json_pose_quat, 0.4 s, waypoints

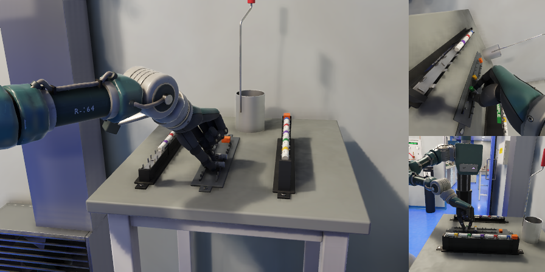R 604 -34 901, 45 6 -89, 15 98 14, 0, tips 14 36 125, 16 57 126, 7 44 72, -10 40 64, -21 40 57. Base. Camera 626 -780 1214, -4 94 -33, 100 4 -3
{"arm": {"position": [0.604, -0.034, 0.901], "rotation": [0.229, 0.091, 0.968, 0.053], "gripper": 0.000, "thumb": [0.014, 0.036, 0.125], "index": [0.016, 0.057, 0.126], "middle": [0.007, 0.044, 0.072], "ring": [-0.010, 0.040, 0.064], "little": [-0.021, 0.040, 0.057]}, "base": [0.000, 0.000, 0.000]}

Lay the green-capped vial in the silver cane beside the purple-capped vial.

{"arm": {"position": [0.603, -0.033, 0.914], "rotation": [0.228, 0.104, 0.967, 0.049], "thumb": [0.015, 0.042, 0.123], "index": [0.017, 0.052, 0.124], "middle": [0.007, 0.044, 0.068], "ring": [-0.010, 0.041, 0.060], "little": [-0.021, 0.040, 0.055]}}
